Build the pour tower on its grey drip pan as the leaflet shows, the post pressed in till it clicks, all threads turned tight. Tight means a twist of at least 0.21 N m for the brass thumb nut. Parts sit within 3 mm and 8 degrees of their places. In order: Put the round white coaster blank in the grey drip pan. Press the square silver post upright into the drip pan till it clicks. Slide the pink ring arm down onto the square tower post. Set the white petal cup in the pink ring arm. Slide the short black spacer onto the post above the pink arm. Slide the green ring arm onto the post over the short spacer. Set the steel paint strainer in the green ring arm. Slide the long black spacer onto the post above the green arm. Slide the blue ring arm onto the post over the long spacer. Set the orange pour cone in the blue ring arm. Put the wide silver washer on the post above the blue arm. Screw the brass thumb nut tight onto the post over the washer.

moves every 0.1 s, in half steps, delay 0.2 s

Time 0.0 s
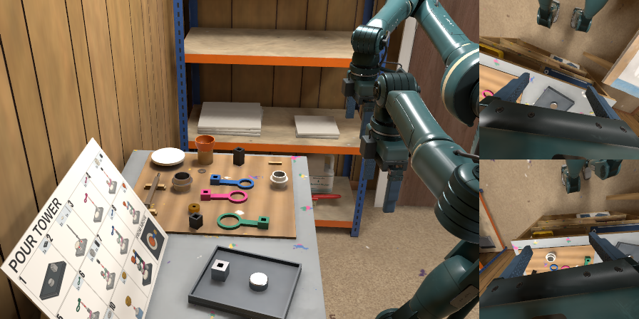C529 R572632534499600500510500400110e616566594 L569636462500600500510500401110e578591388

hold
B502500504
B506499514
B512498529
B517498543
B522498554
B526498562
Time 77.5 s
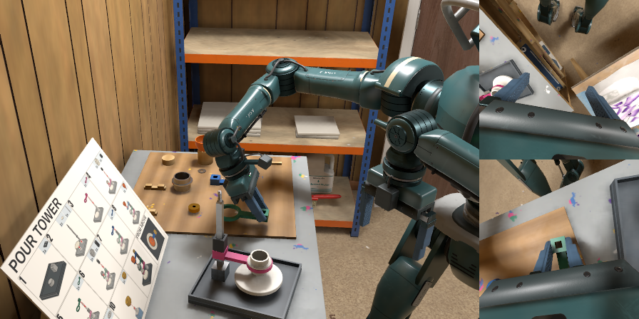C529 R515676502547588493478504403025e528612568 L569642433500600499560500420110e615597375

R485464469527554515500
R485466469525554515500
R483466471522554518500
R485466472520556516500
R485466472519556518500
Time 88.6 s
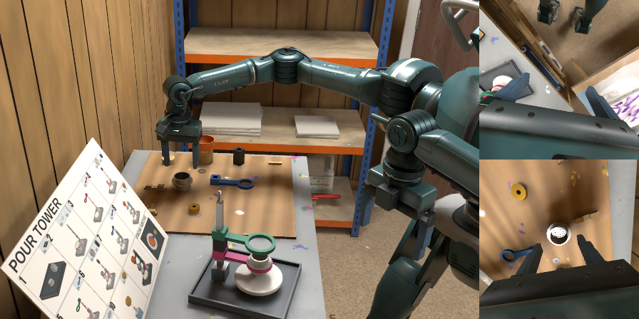C529 R461668546500600501401500517068e531606572 L569642433500600499560500420110e615597375

R500528500
R500538500499500501500
R501540499
R503534500
R500522500
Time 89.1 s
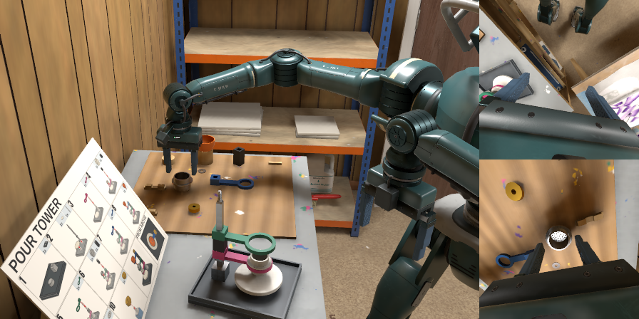C529 R461675546500600500401500517060e531607571 L569642433500600499560500420110e615597375

R500512500
hold
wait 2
R500498500500500500460
R500498500500500500460
R500500500500500500460
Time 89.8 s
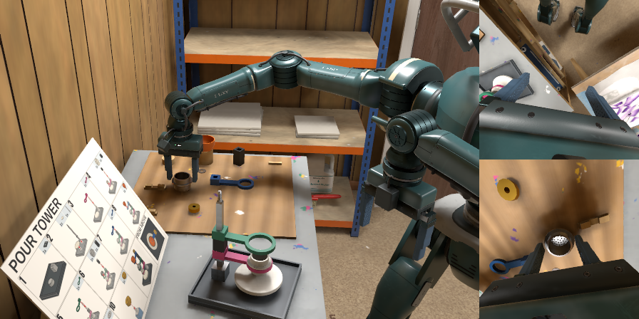C529 R461679546500600500401500517060e530609571 L569642433500600499560500420110e615597375

R500500500500500500460
R500500500500500500490
R500500500500500500490
R500500500500500500490
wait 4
R499480499
R501460493500502500500
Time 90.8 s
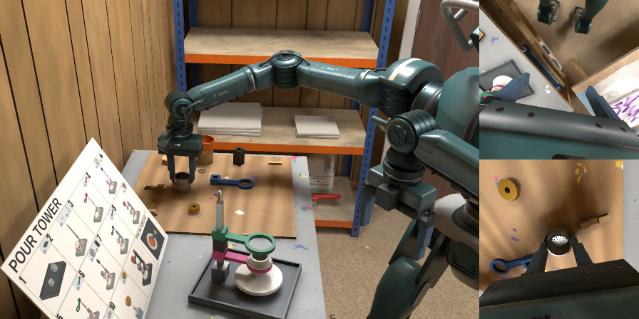C529 R461679546500600500401500517044e531609571 L569642433500600499560500420110e615597375

R515444473500506500500
R527440451501512499500e504480504
R537442425500518500500
R544450409500520500500
R549452403500522500500
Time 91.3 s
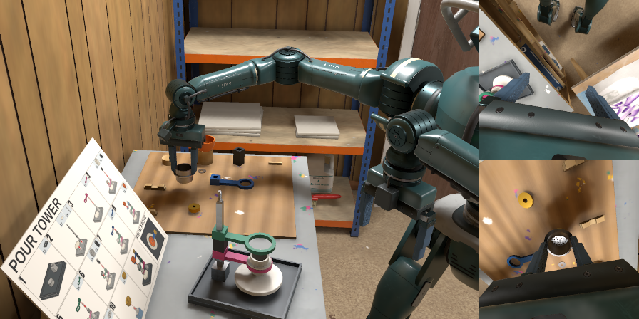C529 R464668541500600500402500522044e532606572 L569642433500600499560499420110e615597375

R550452402499522499500
R549454403499522499500
R552458401501524499500
R552464401500524500500e476476456
R553470399499524499500
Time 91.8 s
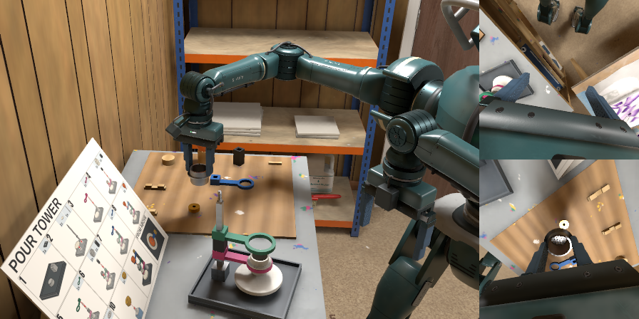C529 R477654515499600500409500541044e529602569 L569642433500600499560499420110e615597375

R554474398499524499500
R556480396500524500500
R554486398500524500500
R556490396499524499500
R556494396499524499500e483478424
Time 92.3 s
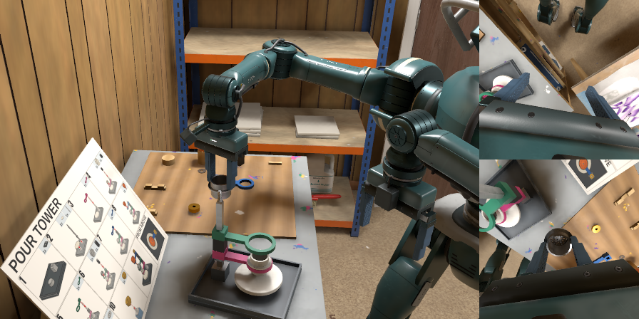C529 R491646487500600501420499561044e523597555 L569642433500600499560499420110e615597375

R556496396500526500500
R549498406500524500500
R543504422500518500500
R531510444497512500500
R519516465497508500500
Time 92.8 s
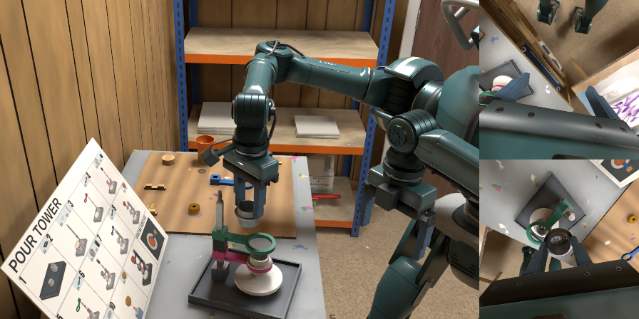C529 R506645459500600501436499577044e518592533 L569642433500600499561500420110e614597375

R507512487
R503504497
R500500500500500500500
hold
hold
